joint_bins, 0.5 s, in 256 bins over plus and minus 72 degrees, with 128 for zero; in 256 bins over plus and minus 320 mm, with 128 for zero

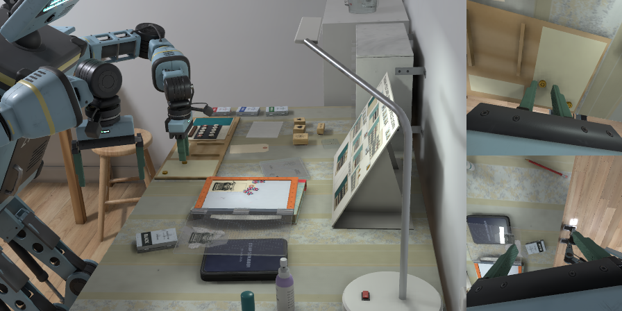R joints 140 66 -94 115 -76 101 -61, 437 -337 253, -2 -2 -100, -94 -35 2, 110. L joints 116 59 -105 122 79 -77 65, 417 266 39, -1 0 -100, 1 -100 0, 29. Torso joints 375. Base. Camera 936 -1486 808, -19 90 -40, 98 17 -7

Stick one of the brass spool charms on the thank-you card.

128 128 128 128 128 128 128 255 124 128 127 126 124 131 127 67 128 128 128 128
